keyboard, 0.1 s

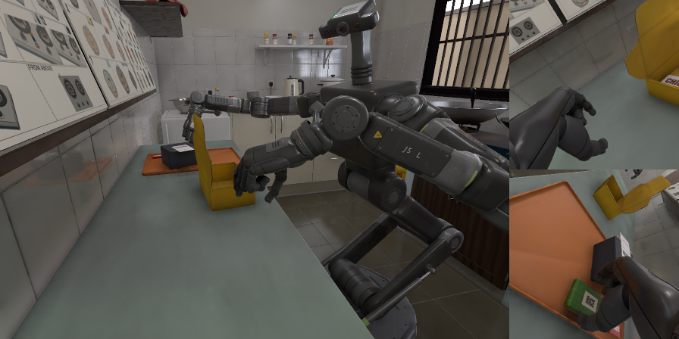R -287 304 1217, -30 95 -8, 25 0 -97, 44, tips 15 7 125, 15 87 125, 6 43 74, -10 40 66, -22 39 59. L -3 225 507, -24 95 21, 97 24 2, 28, tips 14 -17 124, 15 -77 125, 7 -44 74, -10 -41 66, -21 -39 60. Base. Camera 1169, 0 33 95, 100 1 0

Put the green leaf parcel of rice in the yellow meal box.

R> f4 s1
